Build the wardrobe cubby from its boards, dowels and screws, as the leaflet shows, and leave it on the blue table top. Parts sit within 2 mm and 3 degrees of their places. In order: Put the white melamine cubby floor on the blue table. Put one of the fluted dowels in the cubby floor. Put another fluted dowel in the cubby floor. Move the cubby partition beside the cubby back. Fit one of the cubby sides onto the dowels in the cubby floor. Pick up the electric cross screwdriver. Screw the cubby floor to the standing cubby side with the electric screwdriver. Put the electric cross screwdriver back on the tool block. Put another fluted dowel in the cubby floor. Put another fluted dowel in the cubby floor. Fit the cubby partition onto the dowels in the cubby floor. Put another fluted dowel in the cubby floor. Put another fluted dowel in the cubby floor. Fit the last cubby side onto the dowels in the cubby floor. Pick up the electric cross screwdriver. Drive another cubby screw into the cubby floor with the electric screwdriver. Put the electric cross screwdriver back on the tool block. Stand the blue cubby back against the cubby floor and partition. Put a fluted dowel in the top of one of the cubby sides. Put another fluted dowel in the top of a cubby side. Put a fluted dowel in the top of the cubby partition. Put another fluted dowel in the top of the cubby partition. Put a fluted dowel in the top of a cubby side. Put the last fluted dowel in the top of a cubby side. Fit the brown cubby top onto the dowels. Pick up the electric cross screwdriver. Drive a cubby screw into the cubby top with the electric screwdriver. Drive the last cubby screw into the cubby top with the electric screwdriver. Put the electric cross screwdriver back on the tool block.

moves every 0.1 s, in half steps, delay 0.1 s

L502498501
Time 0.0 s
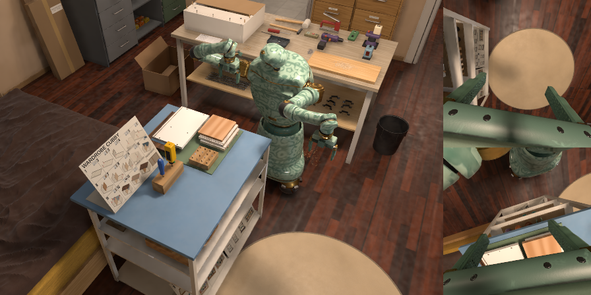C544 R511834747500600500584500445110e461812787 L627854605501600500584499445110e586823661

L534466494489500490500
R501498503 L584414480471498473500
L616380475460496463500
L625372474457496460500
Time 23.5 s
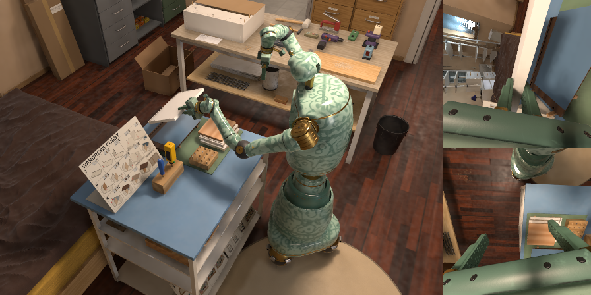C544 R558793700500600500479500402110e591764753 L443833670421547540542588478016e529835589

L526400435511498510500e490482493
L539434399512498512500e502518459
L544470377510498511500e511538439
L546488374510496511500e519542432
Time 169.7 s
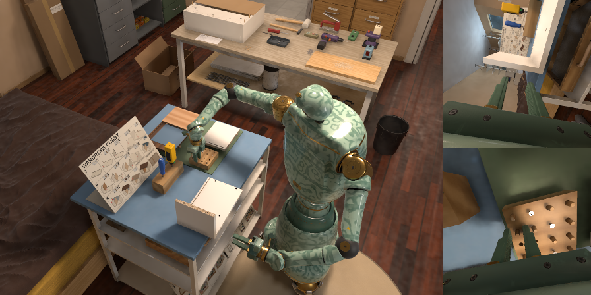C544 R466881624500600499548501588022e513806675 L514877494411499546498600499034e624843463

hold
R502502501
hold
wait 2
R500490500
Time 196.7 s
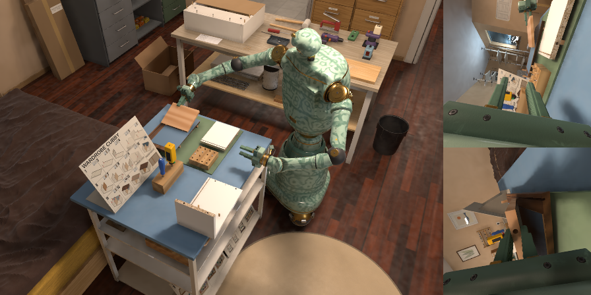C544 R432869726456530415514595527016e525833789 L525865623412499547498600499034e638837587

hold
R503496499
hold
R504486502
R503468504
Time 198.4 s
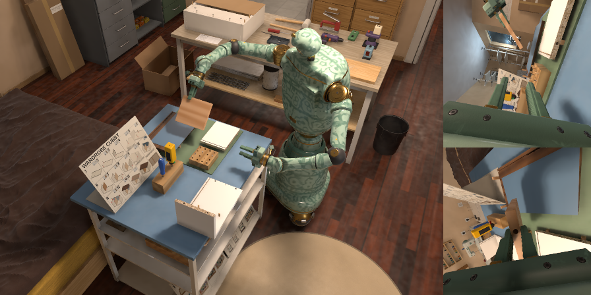C544 R458838697469576442533565568016e516803789 L525865623412499547498600499034e638837587

R577500415538500480500e465460395
R579502416539500478500e472454381
R579500416539500478500
R579500416539500478500
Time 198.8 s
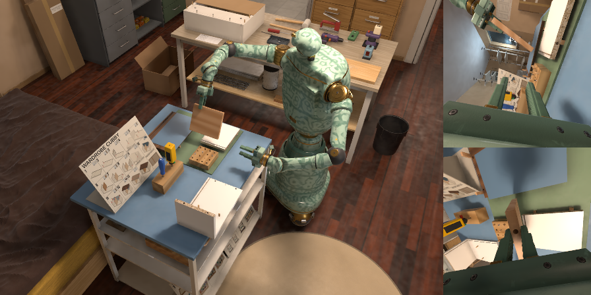C544 R473839681481592466541539583016e510796770 L525865623412499547498600499034e638837587

R579498416539502478500
R581498417540502481500
R563496437529500485500
R530496470511500494500
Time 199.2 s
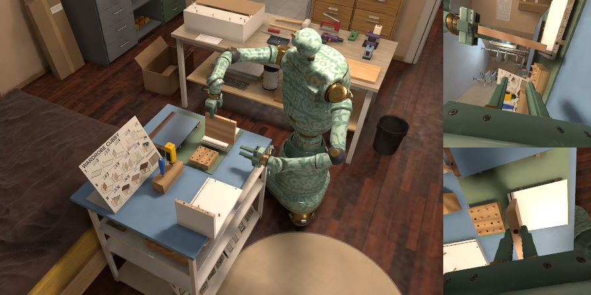C544 R490840663496600497544504589016e513787737 L525865623412499547498600499034e638837587

hold
hold
R502496501
hold
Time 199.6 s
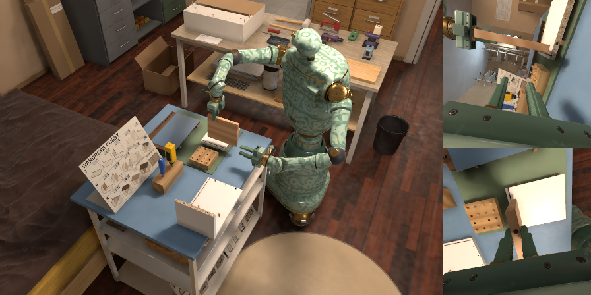C544 R491840661497600499545502589016e515786730 L525865623412499547498600499034e638837587

hold
R501500503
R500500500
hold
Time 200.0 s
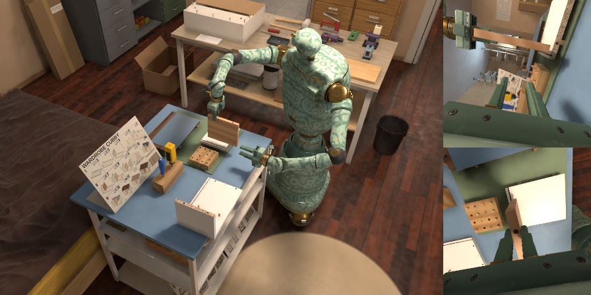C544 R491840661497600499545502589016e515786730 L525865623412499547498600499034e638837587

R502496501501500498500
hold
hold
B497504500
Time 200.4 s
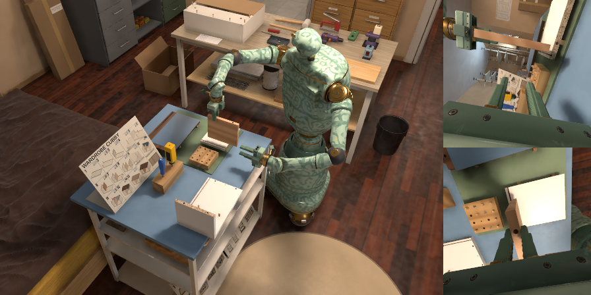C544 R491840661498600500545501589016e515786730 L525865623412499547498600499034e638837587

B493512500
B489521500
B484528500
B481534500
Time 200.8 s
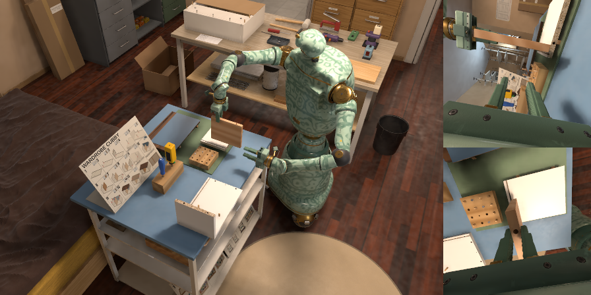C544 R498840657498600500545501589016e520786727 L531865620412499547498600499034e644837584

R504496502 B479538500
B477541500
B477541500
B479539500
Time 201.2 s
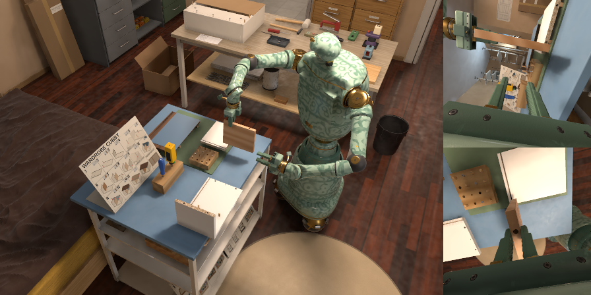C544 R515840647498600500545501589016e537786718 L549865610412499547498600499034e660837575

B481535501
B483530500
B487523500
B492515500
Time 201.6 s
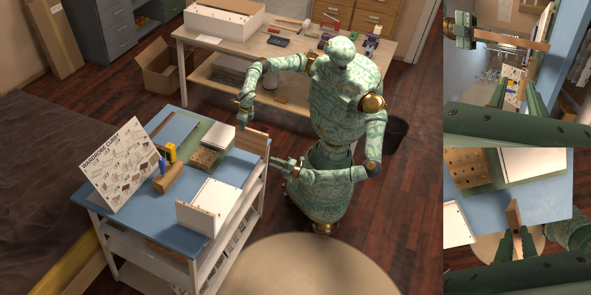C544 R530840639498600500545501589016e552787709 L564865602412499547498600499034e676837567

R497498501499500497500
hold
B502501500
R504498502 B504502500
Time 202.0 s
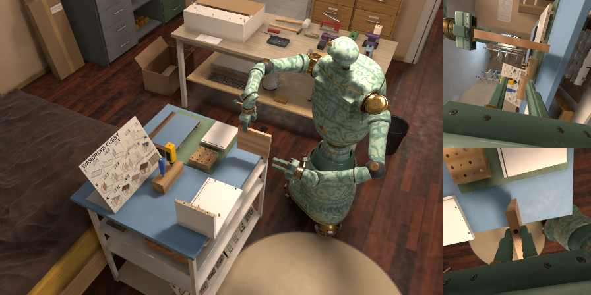C544 R532840638499600500545501589016e556787706 L566865601412499547498600499034e680837564

R504496500 B505502500
B507503499
B510504498
B512505498
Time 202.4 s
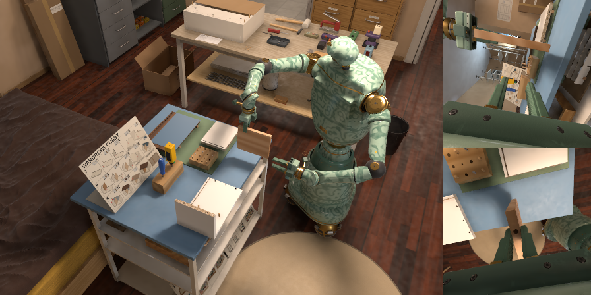C544 R532839637498600499544501590016e556787705 L566864600412499547498600498034e680837563

B512505499
B511505500
B511505501
B511505502
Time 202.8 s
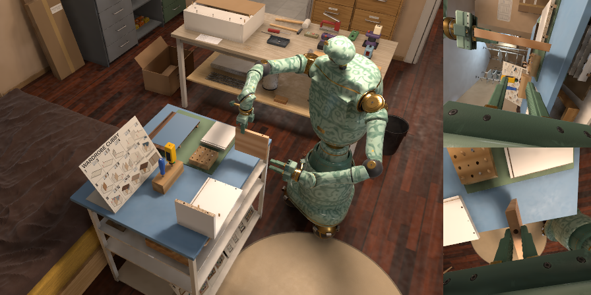C544 R528839633498600499545501589016e554787697 L562864595412499547498600499034e675836558

B511506502
R494502493 B513506501
B514506501
R493502492 B515507501
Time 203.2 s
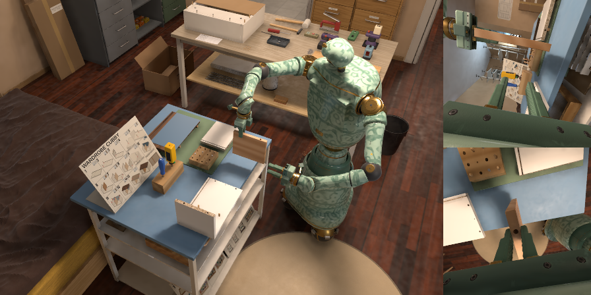C544 R525839626498600500545501590016e551787689 L559864589412499547498600499034e672836553

B517508500
B518508500
B519509501
B520509501
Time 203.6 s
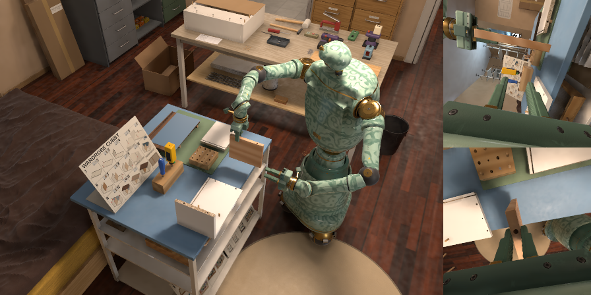C544 R520840619498600500544501590016e547787682 L554864581412499547498600499034e668836546

B521509500
B522510500
B522511500
B522511501
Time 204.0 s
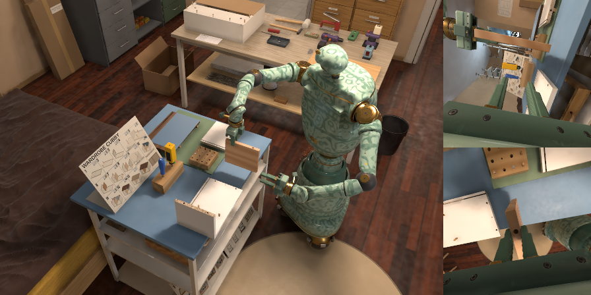C544 R515840610498600499544501590016e541787673 L548864573412499547498600499034e662836537

B523510501
B523510500
B523511500
B524511501
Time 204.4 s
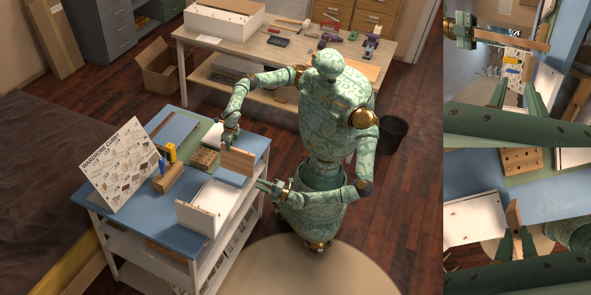C544 R509840601498600500544501590016e535787664 L542864563412499547498600499034e656836528

R495500491 B524511501
B524511500
B524511500
B524511500
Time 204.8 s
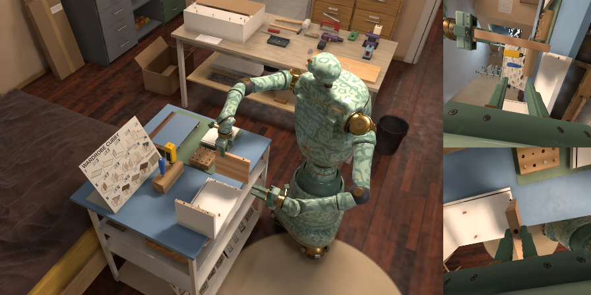C544 R502840590498600500544501590016e528787654 L536864553411499546498600499034e650836518

B524511500
R496502494 B523511501
B523511501
B523511500
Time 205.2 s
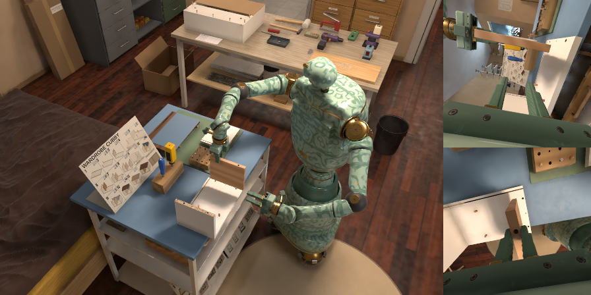C544 R495840579498600500544501590016e520787641 L529864542411499546498600499034e642836506

B522510500
B522510501
B522510501
B521510500
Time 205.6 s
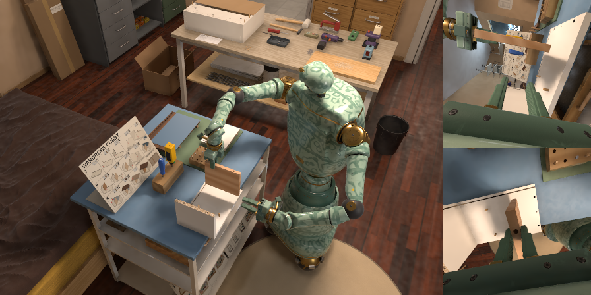C544 R490840571498600499544501590016e516787634 L524864534411499546498600499034e638836499

B520510500
B521512504
B522513506
B526516505
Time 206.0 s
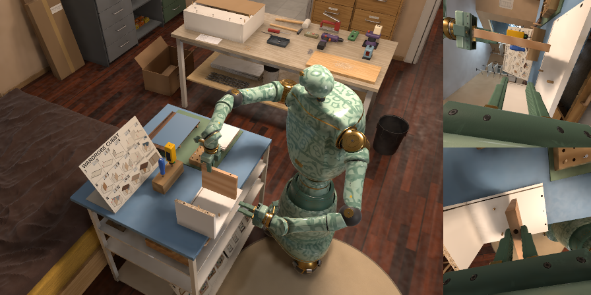C544 R485840565498600500544501590016e509788630 L518865528412498547498600500034e630837493

B529520504
R508494502 B527524499
B523527487
R503498508 B518527479
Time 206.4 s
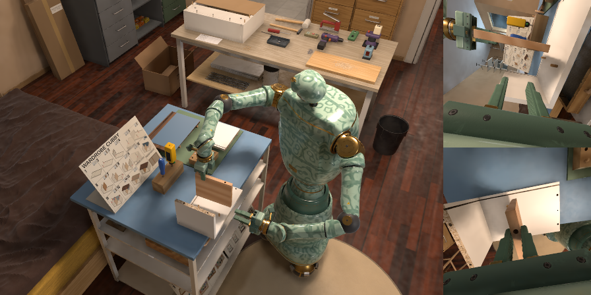C544 R480840552498600500540500592016e501787623 L515865517410499543498600499034e631837489

R502498510 B514522483
B511511494
B509504500
B508500502
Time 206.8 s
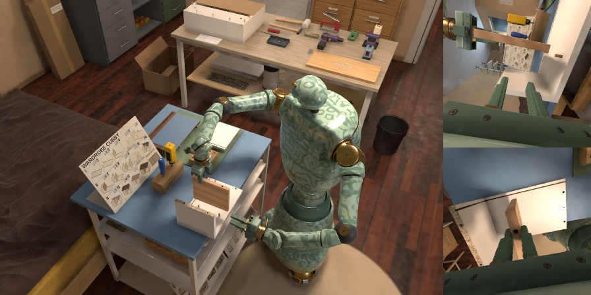C544 R477840548498600500544501590016e500787618 L511865511411499546498600499034e625837477

B508498503
B507499503
B506500501
B505500501
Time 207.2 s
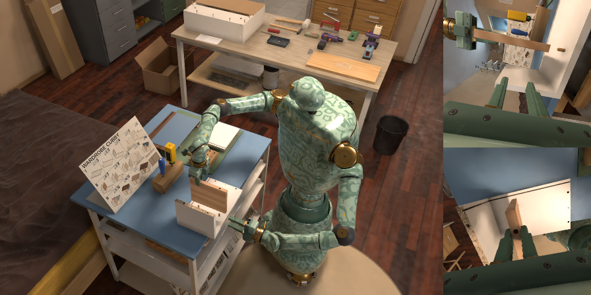C544 R474840545498600500544501590016e497787614 L508865508411499546498600499034e622837474

B503500501
B502500500
hold
hold
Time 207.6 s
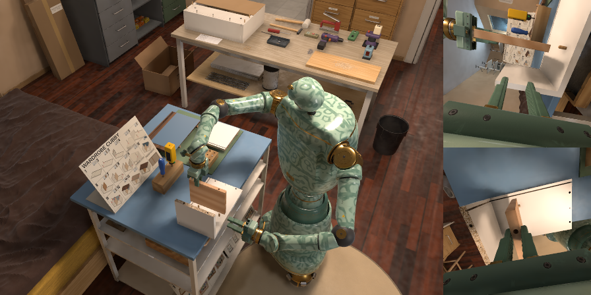C544 R473840544498600500544501590016e496787613 L507865507411499546498600499034e621837473

hold
R504522511499502497500 L492464507490510493500
R504544520 L483432512483522485500
R501532516 L477438516477528478500
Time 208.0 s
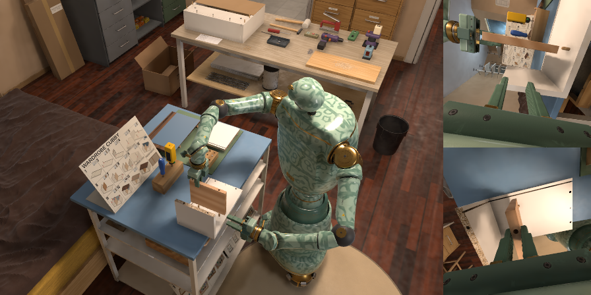C544 R474843545499600500544501590016e496788614 L506859508414504551501600495034e620833471

R502510505499500497500 L475456515471532473466
R504500502 L475462510468534474500
L474462508467534476500
L474460508465534477500
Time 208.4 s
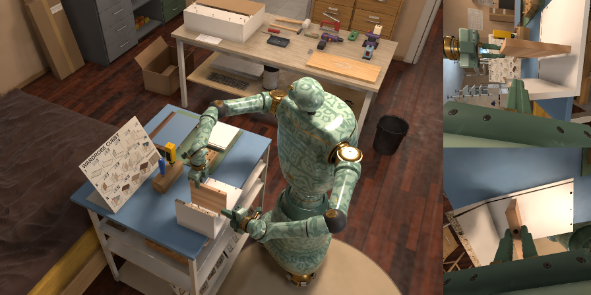C544 R474846547500600499545501589016e495791617 L500848511431529566514595473000e605805467

L474460508461532480500
R502498501 L475458506461532484500
L473458505461532484500
L471456506460532486500
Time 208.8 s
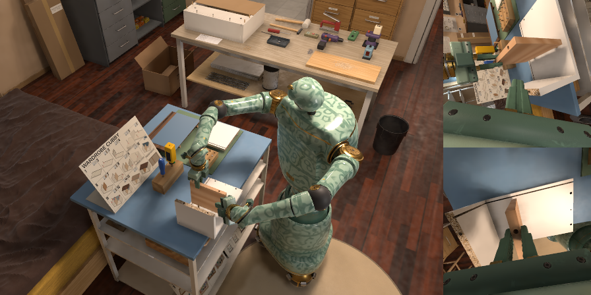C544 R474846547500600499545501590016e495791617 L494838512454556569515581444000e588784477

L472456509460532490500
L477460511460532495500e445482569
L482468516459532498500e454494560
L496492531460530501500e475480544
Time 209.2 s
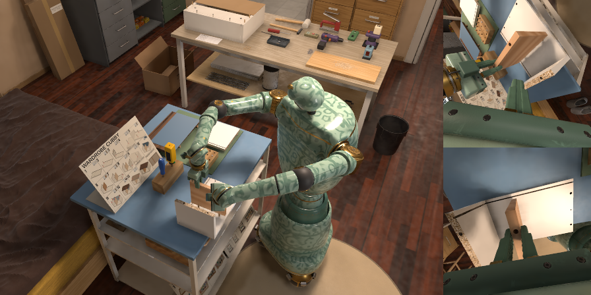C544 R474846547500600499545501589016e495791616 L488828514475580554500556417000e572776497

L510510549460530505500e497462525
L518516557460532510500
L521516559460532514500
L523522559462530515500
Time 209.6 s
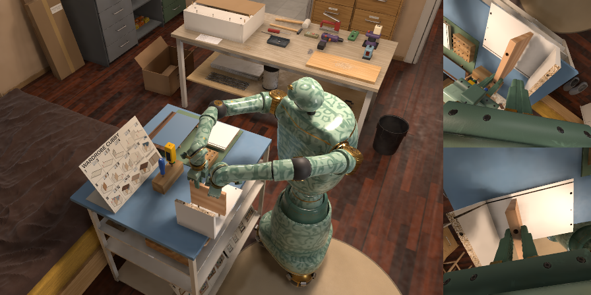C544 R474846547500600499545501589016e495791617 L490830524480591535479531407000e572769501

L518522555464528516500
L515532544472524513500
L512538532481516509500
L506526516489508504500
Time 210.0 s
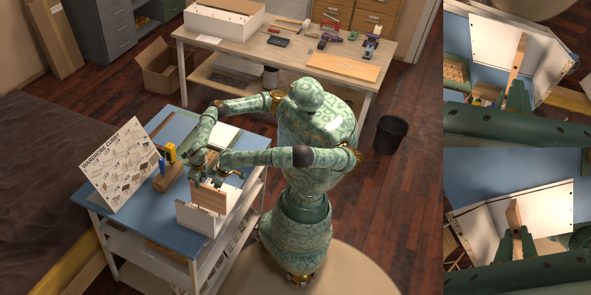C544 R474846547500600499545501589016e495791616 L494836535475595517459505409000e573760507

L502510505
hold
hold
hold
hold
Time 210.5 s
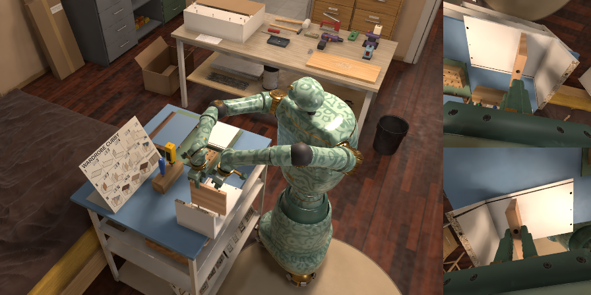C544 R474846547500600499545501590016e495791617 L494838536474595514457502410000e573760509

R502500501
hold
R503500504
hold
R502500501
hold
L501498503501500503500
L499494506
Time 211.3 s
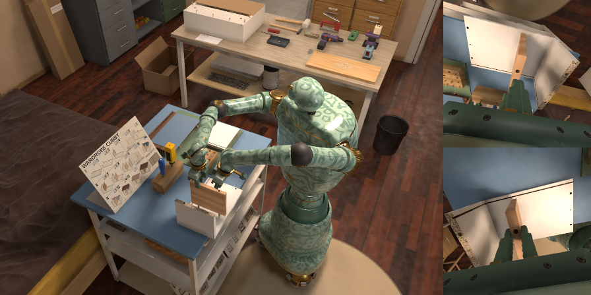C544 R474846547500600499545501589016e495791617 L494838536474595515457502410000e573760509

L499494506501500503500
hold
L500500500
hold
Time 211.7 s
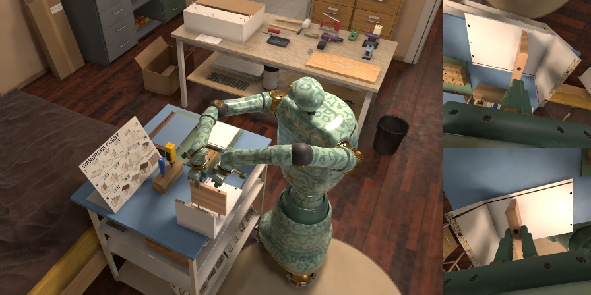C544 R474846547500600499545501590016e495791617 L493837537472595515457502410000e573759509

hold
R502502501 L503510504
R502506501 L503518504
R500510500 L501520503
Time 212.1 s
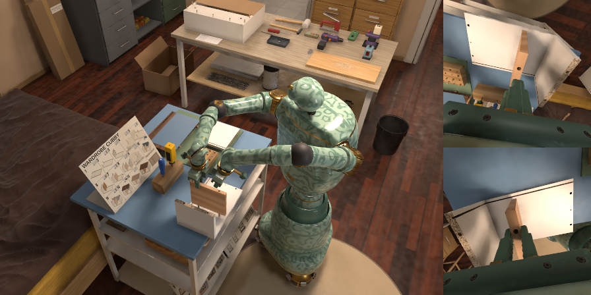C544 R474847547500600499545501590016e495791617 L493837537472595515457502410000e573760509

R500510500 L500516500
R502510501 L500514500
R502510501 L502514501
R502512501 L502514501
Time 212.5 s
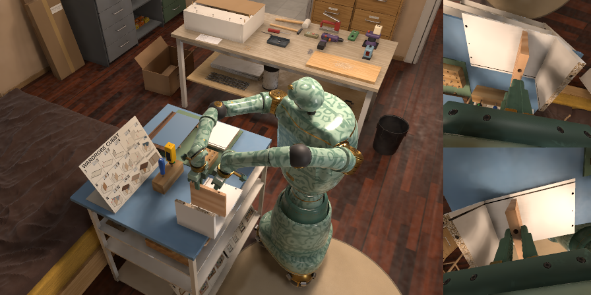C544 R474849547500600499545501590016e494793617 L493841537472595515457502410000e572761509

R502514501 L502514501
R502514501
L500504500
hold
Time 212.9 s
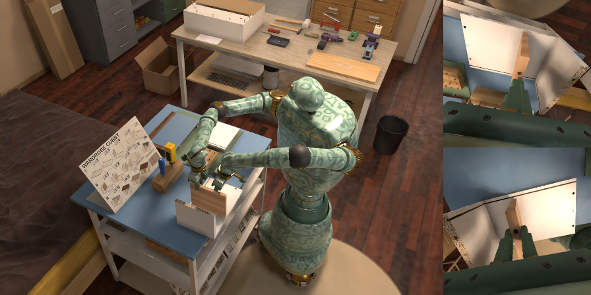C544 R474850547500600499544501590016e494793617 L493843537472595515457502410000e571762508

hold
L500510500
L500520500
R502514501 L501522498
L499522497500498500500
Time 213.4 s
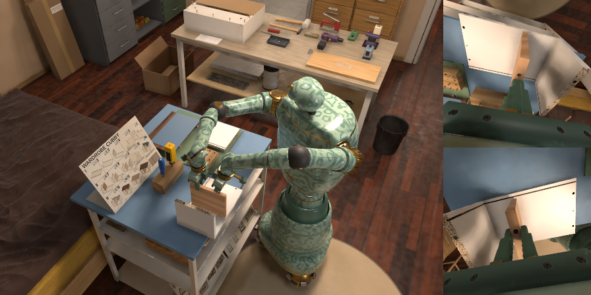C544 R474850547500600499544501590016e494793617 L493846537472595515457502410000e571763508

R502520501 L498522499
R502526501 L498528499500500500500
R500530500501500498500 L498532499
R500534500 L498534499
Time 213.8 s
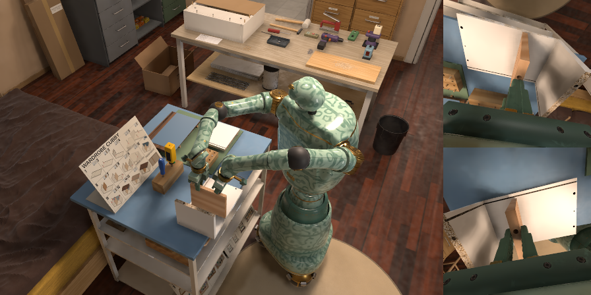C544 R474851547499600499544501590016e495794616 L494848537472595515458502409000e570765508

R501534503 L497536501
R501534503 L497536501
R499536502 L498536499
R499536502 L498538499
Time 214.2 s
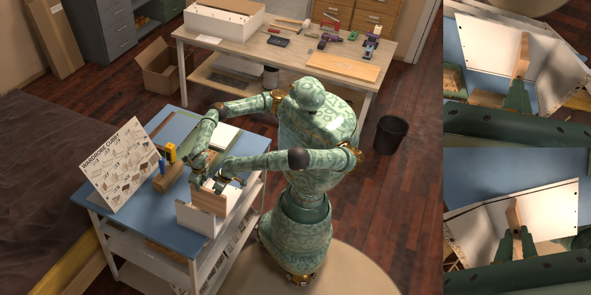C544 R474852547499600499545501590016e495795616 L494849537471594515458502409000e570765508

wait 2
R499536502 L497538501
R501538503
R501540503 L497540501
R499542502 L497542501
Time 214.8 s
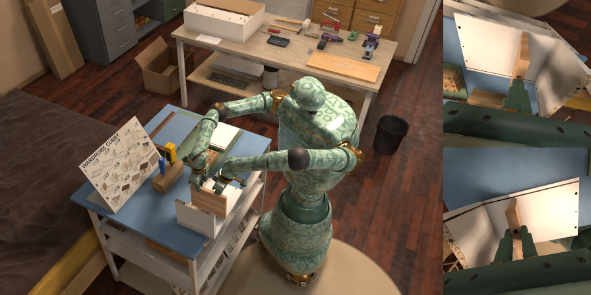C544 R474852547499600499545501590016e495795616 L494849537471594515458501409000e570765508

R499544502 L497542501
L497544501
R499544502
hold
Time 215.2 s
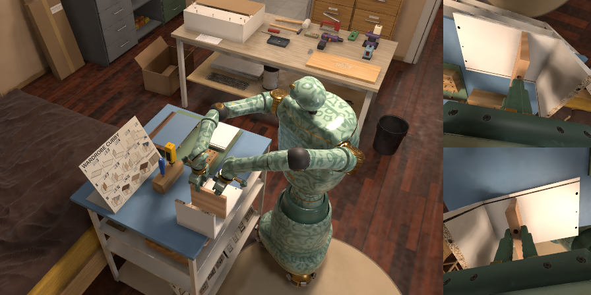C544 R474853547499600499545502590016e495795616 L494850537470594515458501409000e570766508

hold
L497544501
R501544503
L497546501
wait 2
R499534502 L497530501
R499522502 L497516501
R501512503 L499500502
